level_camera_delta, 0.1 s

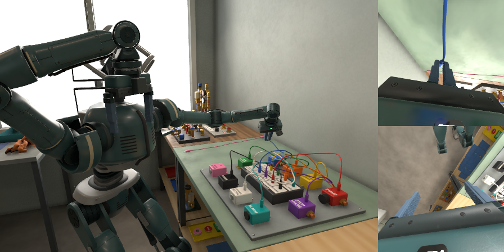R -149 152 591, 0 100 0, 55 0 83, 110. L 419 430 1243, 8 85 53, -100 8 3, 10. Base. Camera 519, -1 27 96, 100 3 0

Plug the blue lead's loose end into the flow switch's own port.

R500500500 L501447464457495491490 B500500500
